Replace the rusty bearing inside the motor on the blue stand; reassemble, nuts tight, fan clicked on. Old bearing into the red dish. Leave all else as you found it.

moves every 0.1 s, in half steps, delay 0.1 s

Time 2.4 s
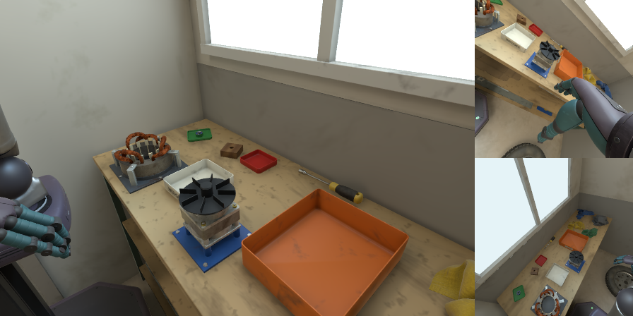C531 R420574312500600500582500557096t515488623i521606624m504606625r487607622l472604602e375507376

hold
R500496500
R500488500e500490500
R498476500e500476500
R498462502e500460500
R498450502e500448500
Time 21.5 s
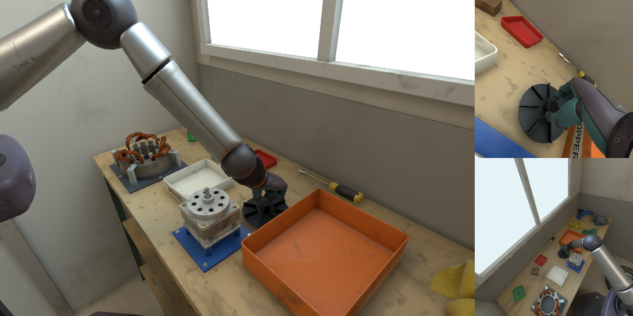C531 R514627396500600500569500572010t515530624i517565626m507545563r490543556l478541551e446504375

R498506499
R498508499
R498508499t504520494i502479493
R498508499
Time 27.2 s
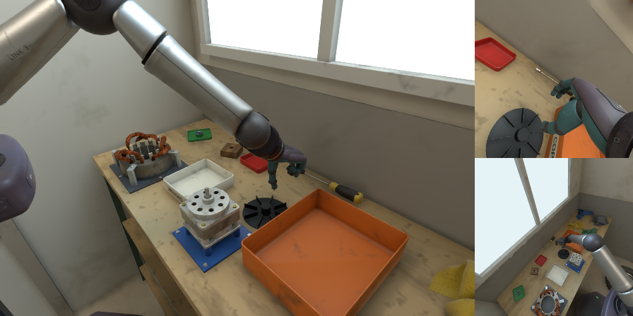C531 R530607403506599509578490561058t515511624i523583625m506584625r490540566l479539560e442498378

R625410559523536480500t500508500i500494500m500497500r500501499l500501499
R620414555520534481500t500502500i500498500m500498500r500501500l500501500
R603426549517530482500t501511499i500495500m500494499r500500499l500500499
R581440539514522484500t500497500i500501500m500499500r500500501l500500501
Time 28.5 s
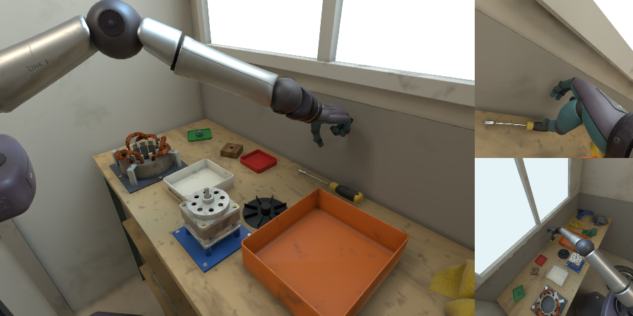C531 R561586418526594521589468533052t515514624i523580625m506581625r490540566l479539560e445509385

B505461500
B505455500
B504459500
B503474500
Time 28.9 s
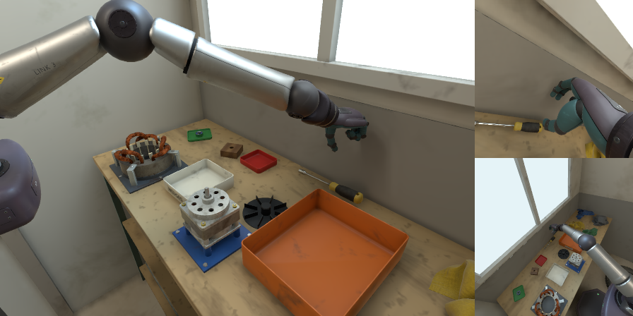C531 R571586409526594521589468533052t515514624i523580625m506581625r490540566l479539560e454510376

hold
hold
hold
hold
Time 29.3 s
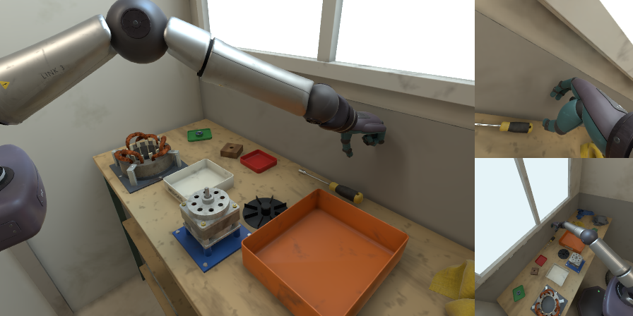C531 R575586404526594522589468533052t515514624i523580625m506581625r490540566l479539560e459509371

hold
hold
hold
hold
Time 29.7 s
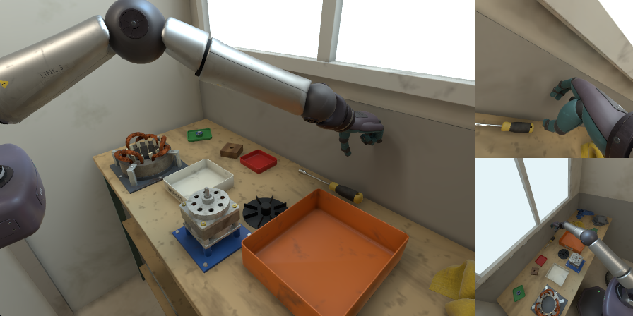C531 R575586404526594521589468533052t515514624i523580625m506581625r490540566l479539560e459509371

hold
R496504498e501510503
R498518499e502524501
R498536499e502540501
R498554499e503554499
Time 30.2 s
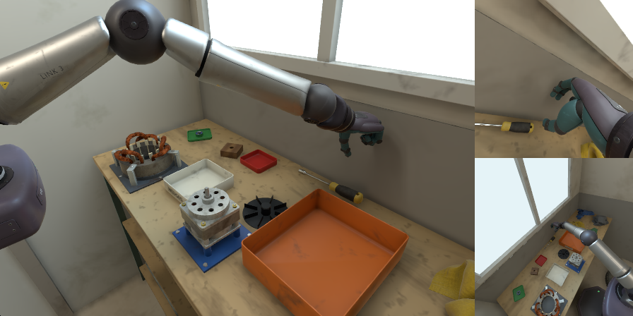C531 R575587404526594521589468533052t515514624i523580625m506581625r490540566l479539560e459510371

R496562498e503560499
R496564498e503564499
R496560498e502564501
R496558498e500564500
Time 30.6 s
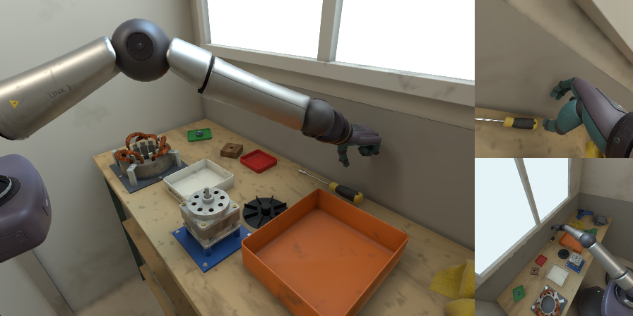C531 R575596404526594521589468533052t515514624i523580625m506581625r490540566l479539560e459518371

R498560499e502566501
R498558499e502564501
R498554499e501562503
R496554498e499560502
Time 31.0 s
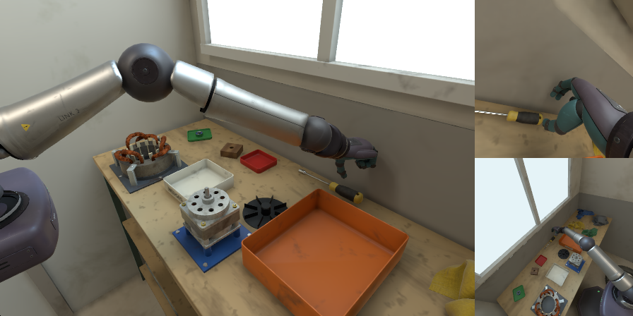C531 R575605404526594522589468533052t515514624i523580625m506581625r490540566l479539560e459527371

R496554498e498562504
R496548498e497558503
R498532499e498544504
hold
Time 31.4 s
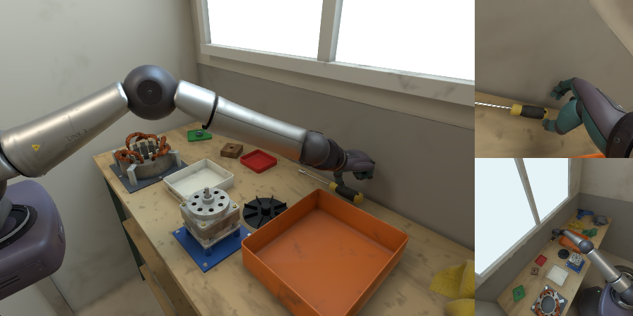C531 R575613404526594521589468533052t515514624i523580625m506581625r490540566l479539560e459536371

hold
hold
hold
Rt501505500i498495500
hold
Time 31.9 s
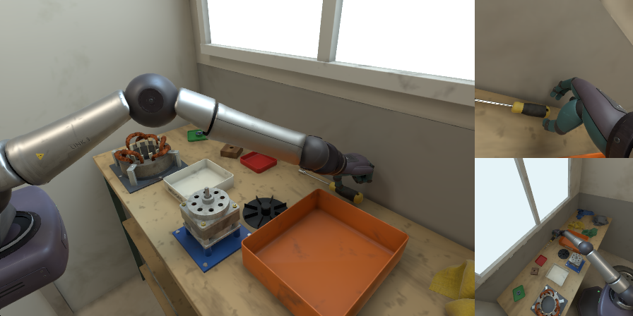C531 R575615404526594522589468533052t515514624i523580625m506581625r490540566l479539560e459539371

Ri498496500
hold
hold
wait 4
R504518502500498500500
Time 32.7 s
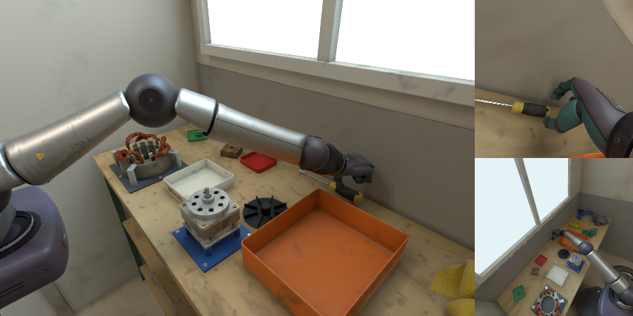C531 R575615404526594521589468533045t516519624i521575625m506581625r490540566l479539560e459539371

R511536505500496500500
R516552507
R517554510
R515548511
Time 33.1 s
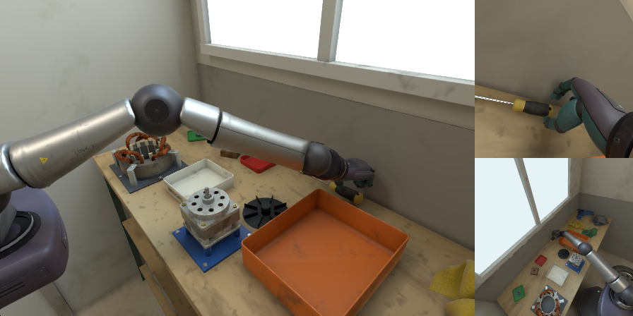C531 R577621405526594522588468535045t516519624i521575625m506581625r490540566l479539560e460543371

R511542509
R509534509
R506526505
R503516503
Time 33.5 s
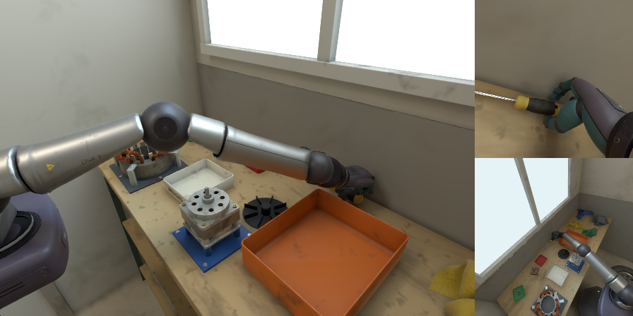C531 R579627407526594522588468535045t516519624i521575625m506581625r490540566l479539560e462552371

hold
hold
R498500499
hold
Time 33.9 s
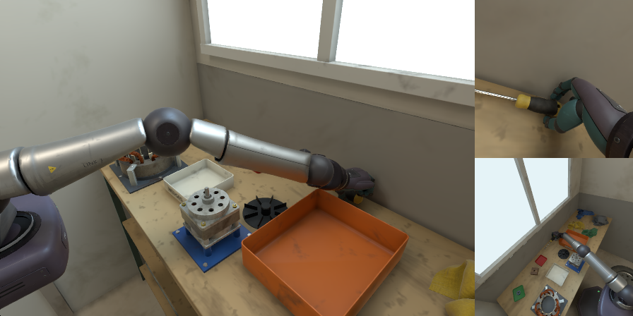C531 R580629407526594522588468535045t516519624i521575625m506581625r490540566l479539560e463555371

hold
Rt500499500i500492500
Ri501494501
Rt501509500i501488498
Rt501513500i501486496
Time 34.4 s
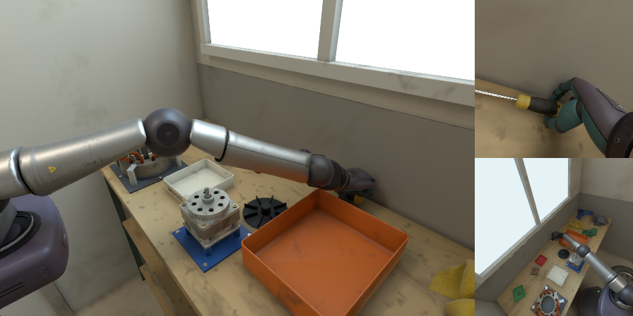C531 R580629407526594522588468535042t516518624i521570626m506581625r490540566l479539560e463555371

Ri500486496
Ri499487496
hold
hold
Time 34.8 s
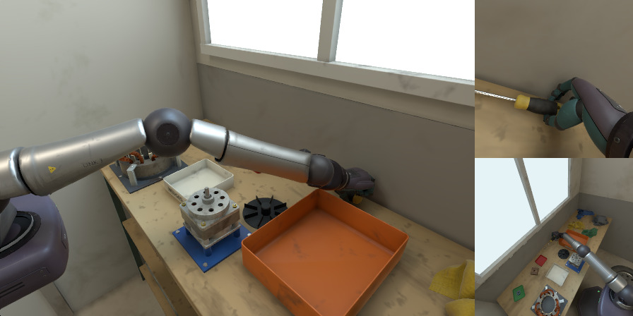C531 R580629407526594522588468535035t516522625i523565624m506581625r490540566l479539560e463555371

hold
R491484496497498501500
R484466493495498506500
R467436489485498518500
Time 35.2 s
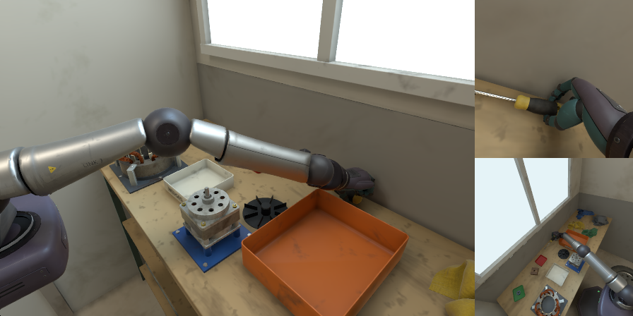C531 R580629407526594522588468535036t516522626i523564624m506581625r490540566l479539560e463555371

R451406491480498530500
R438380507478498543500
R430362523483498552500
R425352543491500549500
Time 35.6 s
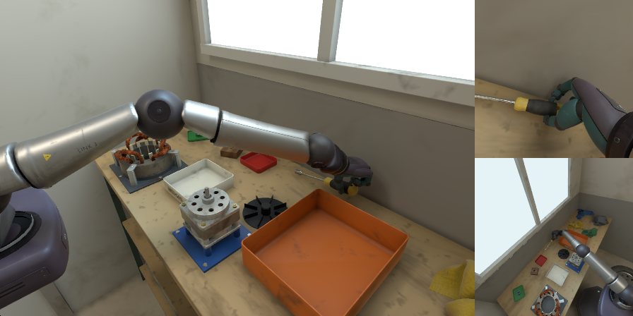C531 R574618406514598515590481539036t516521626i522563624m506581625r490540566l479539560e459546376

R422348555499500541500e477456516
R424344555507500532500
R430344547513500524500
R446360526516500518500
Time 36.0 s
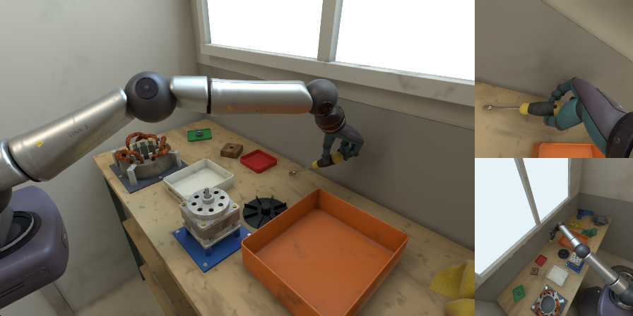C531 R562596413492599512592503539036t515521626i522563624m506581625r490540566l479539560e455538379

R461382509514500513500
R477422498511500509500
hold
hold
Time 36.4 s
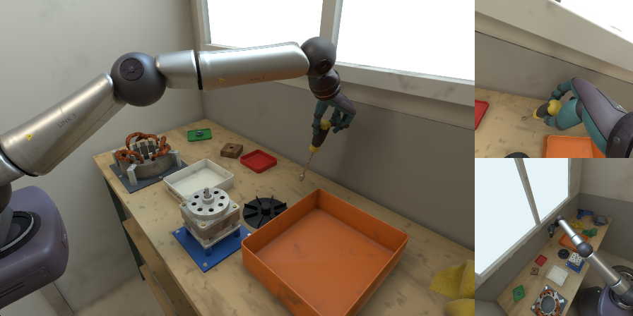C531 R556579417485597518592507539036t515521626i522563624m506581625r490540566l479539560e452530377

hold
hold
hold
R498496499m497492501
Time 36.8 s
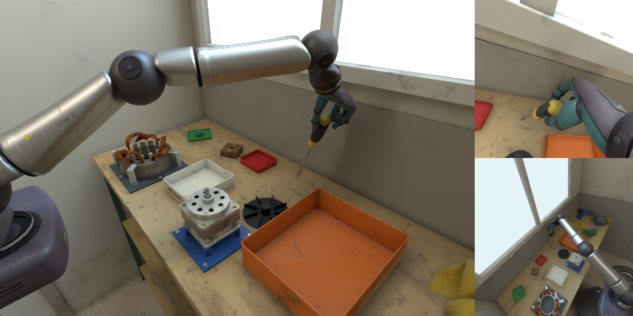C531 R555575416483596521592508539036t515521626i522563624m506581625r490540566l479539560e452529376

Rm497493502
Rm498493502
Rm500493502
Rm500492501
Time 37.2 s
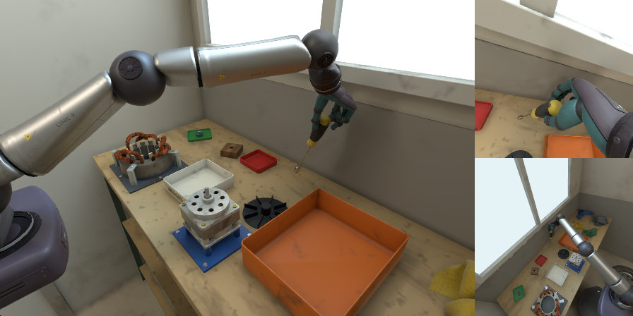C531 R555575417483596521592508540032t515521626i522563624m503574627r490540566l479539560e453530376

Rm500491499
Rm500489498
hold
hold
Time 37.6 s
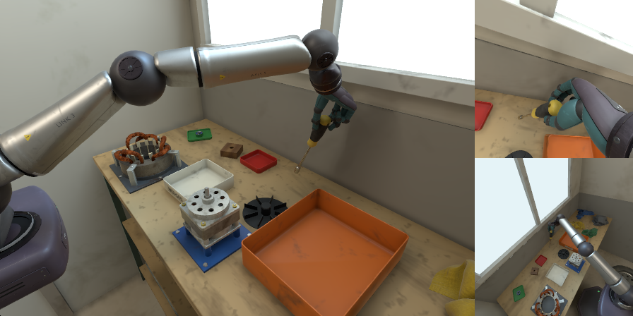C531 R555575417483596521592508540027t515521626i522563624m504563627r490540566l479539560e453530376

hold
Rm501493497
R496490498m501490496e502498501
R496476498m501488495e502484501
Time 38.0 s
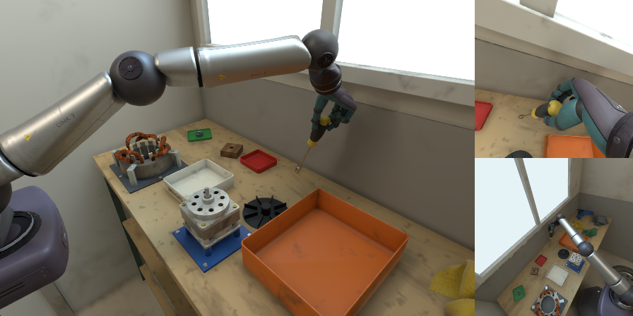C531 R555575417483596521592508540026t515520626i522562624m504560626r490540566l479539560e453530376

R496458498t501513498i499493497m501488494e503468499
R497440497t500514498m501489494e504456495
R497434497i499493498e504452495
R499438497e506452496
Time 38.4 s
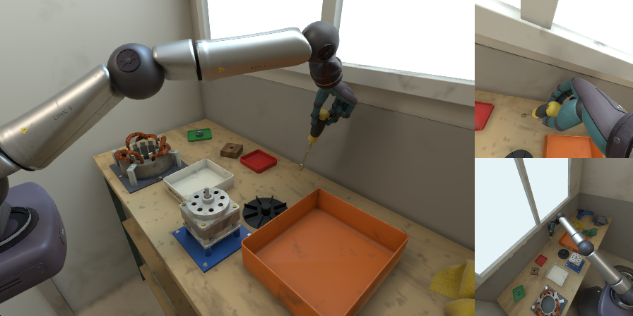C531 R555571417483596521591508540025t517518626i522559623m505556625r490540566l479539560e452526376

R498438499e505450498
R498442499e504448500
R496438498e503444499
R496440498e503446499
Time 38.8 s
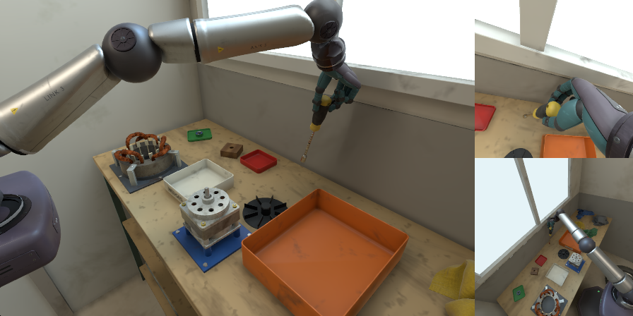C531 R555561416483596521592508540025t517517626i522559623m505556625r490540566l479539560e453517376

R496440498e503446499
R496440498e503446499
R496444498e503446499
R496452498e502448501
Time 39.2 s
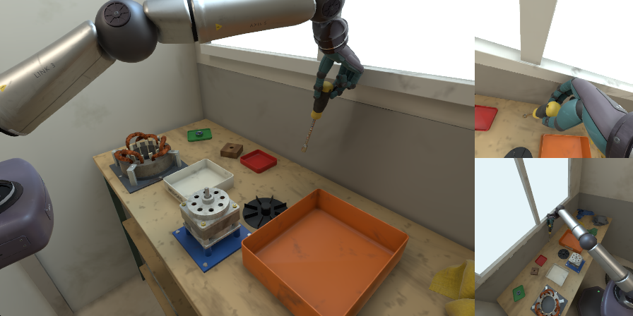C531 R555552416483596521592508540025t517517626i522559623m505556625r490540566l479539560e453509376

R496468498e501462503
Re503480503
hold
hold
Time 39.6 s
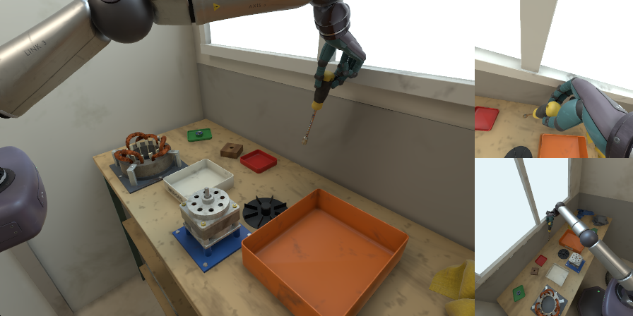C531 R555547416483596521591508540025t517517626i522559623m505556625r490540566l479539560e452501376

hold
R496480500490516493500
R491464500478536486500
R477444496464564482500
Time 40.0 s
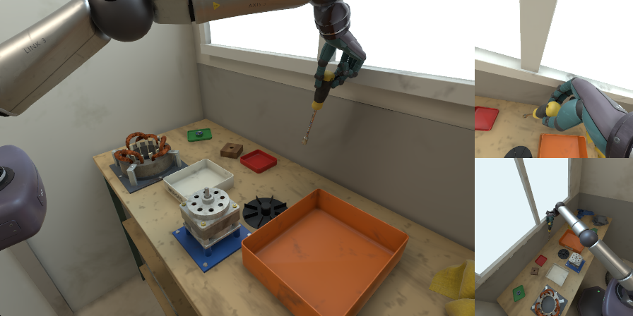C531 R555547416483597520592508538025t517517626i522559623m505556625r490540566l479539560e452501377

R459434488456588480500
R428442465463610485500
R399458443474624490500
R372474424485634493500e380504608
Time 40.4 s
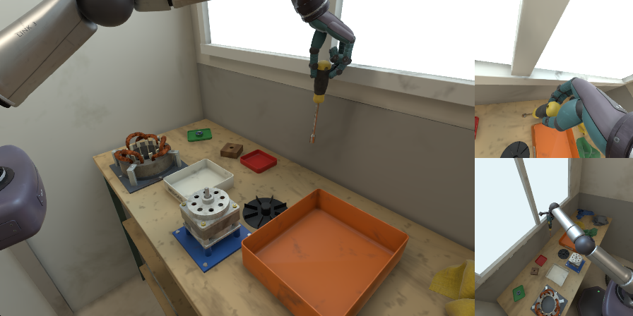C531 R551540415496600505600504501025t517517626i522559623m505556625r490540566l479539560e439495392

R359482414493638497500e397518591
R355488409496638498500e418528573
R355492409498638499500
R354494407497638501500
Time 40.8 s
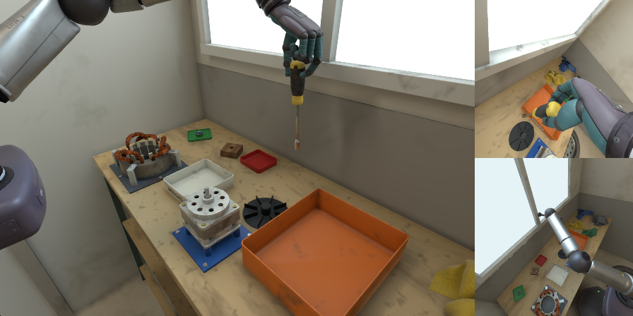C531 R532537404499600501578501437025t517517626i522559623m505556625r490540566l479539560e421496407

R353496408497638501500
R355496409497636501500e486522520
R361496414497630501500e493520515
R382498426498612504500
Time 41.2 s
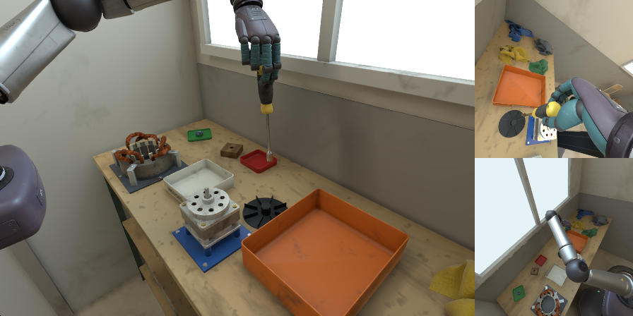C531 R513537392500600501527501404025t517517626i522559623m505556625r490540566l479539560e415499412

R406498442498590504500
R439498461498560504500
R464498477499534502500
hold
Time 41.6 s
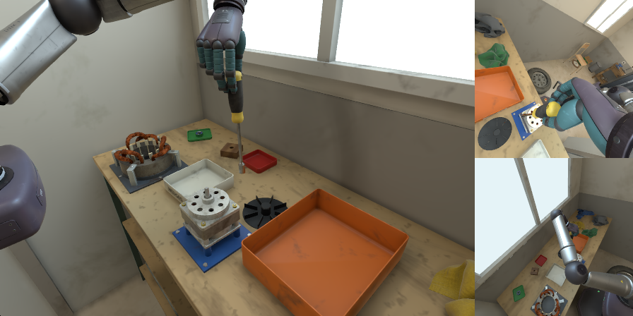C531 R495536381500600500468500405025t517517626i522559623m505556625r490540566l479539560e414500413

hold
hold
hold
hold
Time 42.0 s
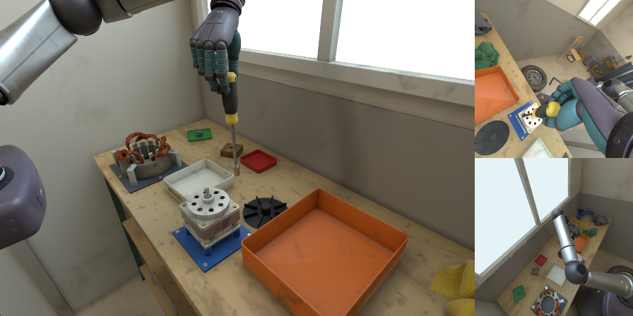C531 R493536380500600500462500408025t517517626i522559623m505556625r490540566l479539560e414501413

hold
R500498496
R501500494
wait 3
R499498497
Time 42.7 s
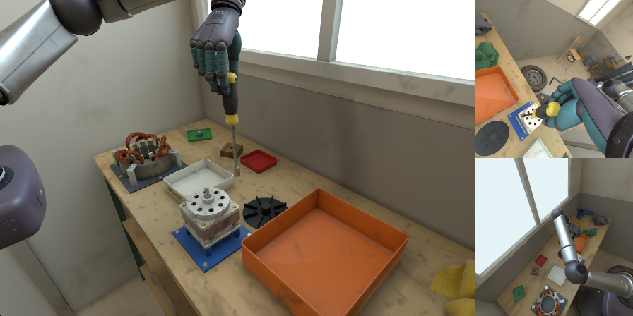C531 R493537380500600500462500408025t517517626i522559623m505556625r490540566l479539560e415501413

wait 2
B499505500
B497517500
B495532499
B493542499
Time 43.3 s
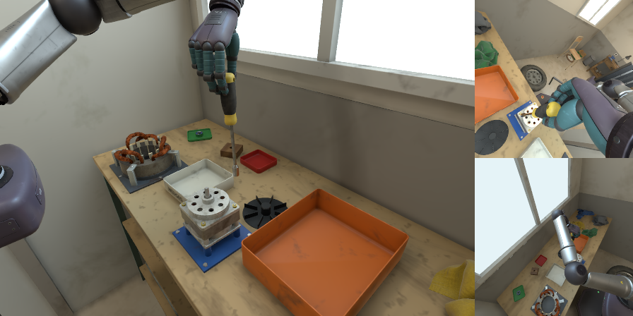C531 R491537381499600500461500408025t517517626i522559623m505556625r490540566l479539560e413501414

B493541500
B495530500
hold
hold
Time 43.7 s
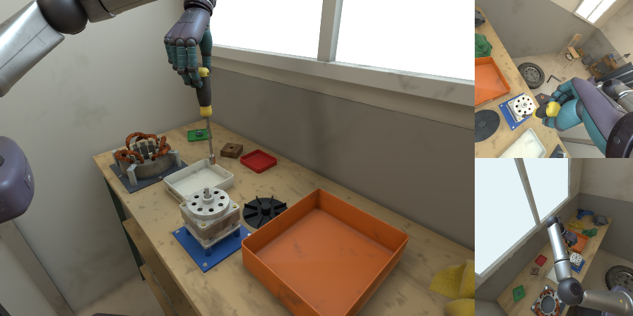C531 R478536393500600500462500408025t517517626i522559623m505556625r490540566l479539560e401501425

hold
hold
hold
hold
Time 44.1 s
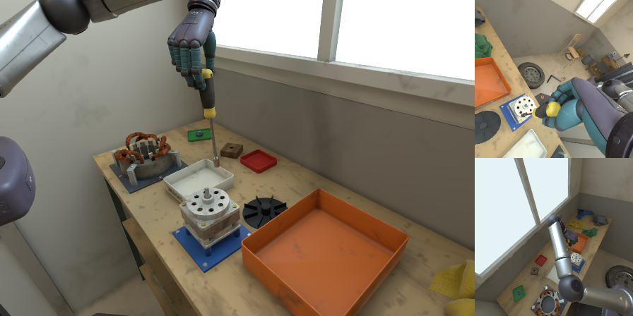C531 R480537391500600500461500408025t517517626i522559623m505556625r490540566l479539560e402501425

hold
hold
hold
Re500482491
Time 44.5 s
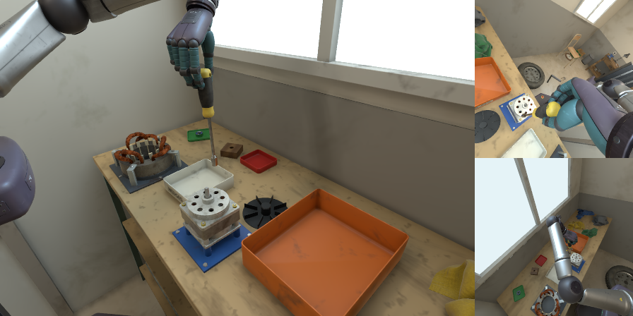C531 R480536392500600500461500408025t517517626i522559623m505556625r490540566l479539560e401501425

Re495456478
Re492432465
Re492420455
Re495420447
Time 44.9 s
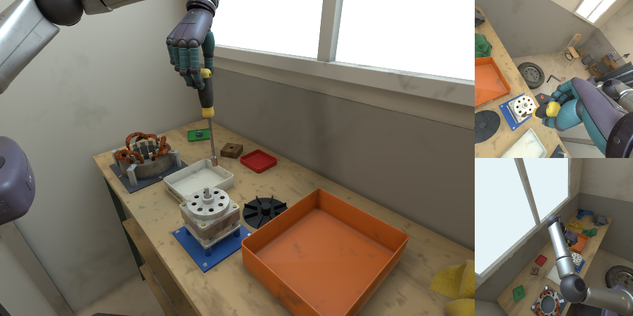C531 R480537392500600500461500408025t517517626i522559623m505556625r490540566l479539560e400496423

Re499422440
Re502428437
Re507434435
Re510440434
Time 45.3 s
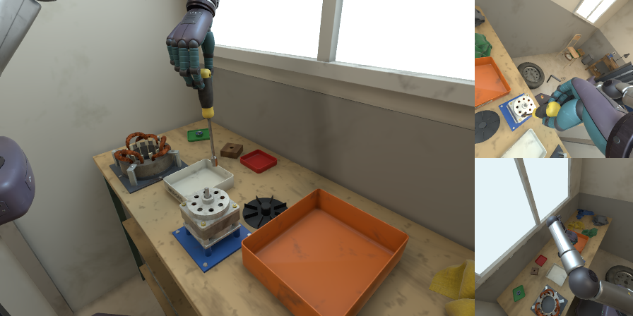C531 R480537391500600500461500408025t517517626i522559623m505556625r490540566l479539560e400484414

Re514444431
Re516450430
Re520456432
Re522462433
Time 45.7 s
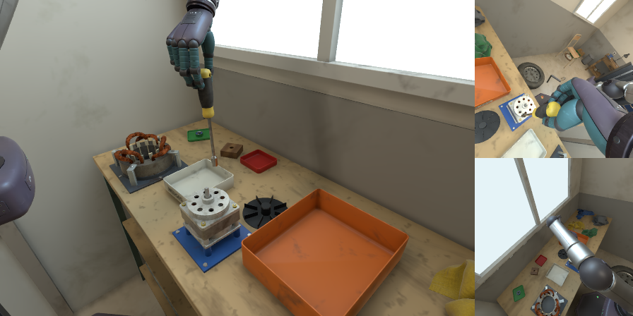C531 R480537391500600500461500408025t517517626i522559623m505556625r490540566l479539560e401475404

Re524468434
Re525472435
Re525476435
Re526482439
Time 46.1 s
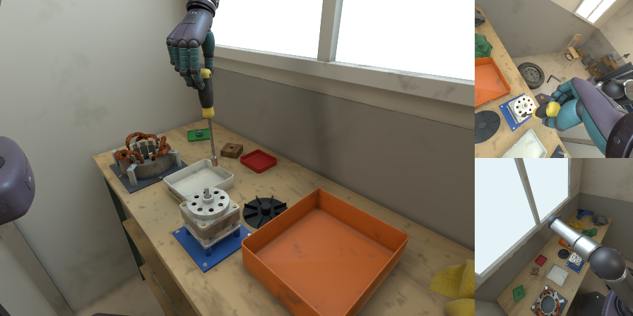C531 R480537391500600500461500408025t517517626i522559623m505556625r490540566l479539560e405469394

hold
hold
hold
hold
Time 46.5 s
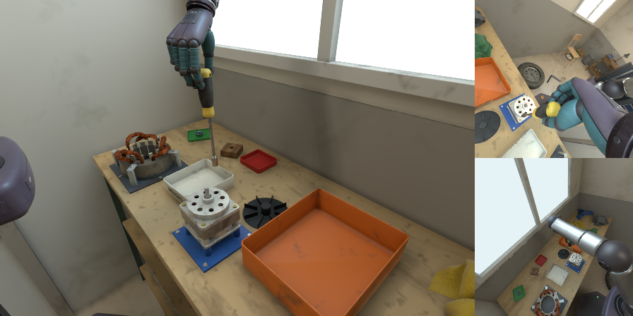C531 R480536391500600500461500408025t517517626i522559623m505556625r490540566l479539560e407467387

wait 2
R498506495505500502500
R494516493511500505500
R495530491511500505500
R495542491509500504500
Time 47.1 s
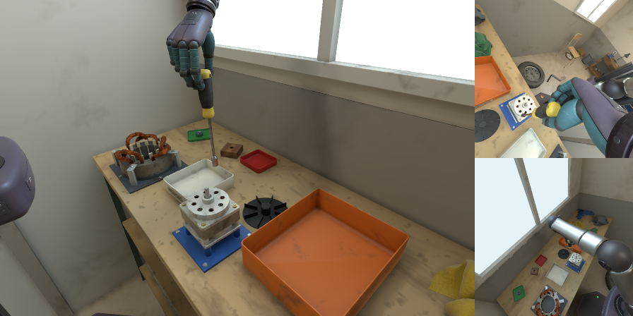C531 R480537391499600502461501408025t517517626i522559623m505556625r490540566l479539560e408467386

R498548495505500502500
R497550497
R499548497
R497544497
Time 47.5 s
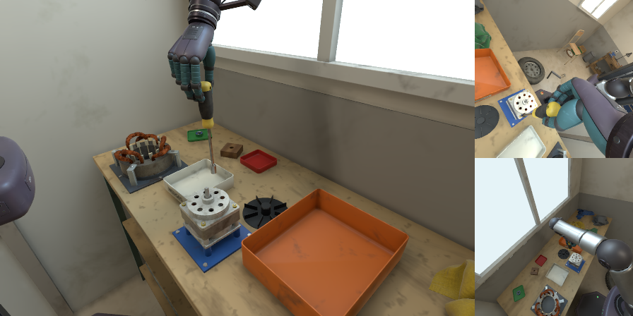C531 R479544391497600506461504408025t517517626i522559623m505556625r490540566l479539560e409467386

R499532497
hold
hold
hold
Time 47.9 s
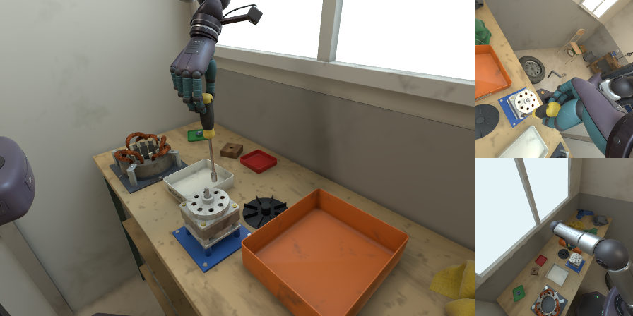C531 R479550391497600506461504408025t517517626i522559623m505556625r490540566l479539560e410469387

hold
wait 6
R496500498
R494502499
R492504499
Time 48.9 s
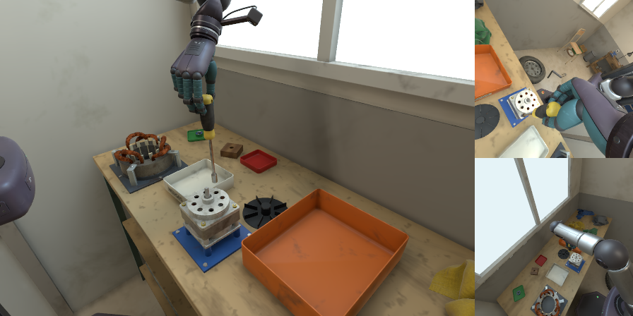C531 R479550391497600506461504408025t517517626i522559623m505556625r490540566l479539560e410469387

R494504499
R496504498
R498504499e506500496
R499506497
